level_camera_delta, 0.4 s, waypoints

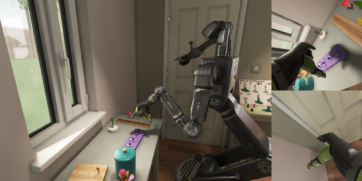R 407 112 1453, -80 35 49, 59 25 77, 96, tips 15 -12 123, 21 106 124, 4 106 125, -13 107 122, -28 104 102. L 23 443 893, -18 93 -33, 93 6 -36, 71, tips 15 11 123, 15 -105 124, 6 -44 74, -10 -40 66, -21 -39 59. Base. Camera 577, -1 27 96, 100 2 0

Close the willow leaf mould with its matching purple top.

R500500500 L504501506500500499501t500501500i500500500m500500499r500500500l500500500 B500500500
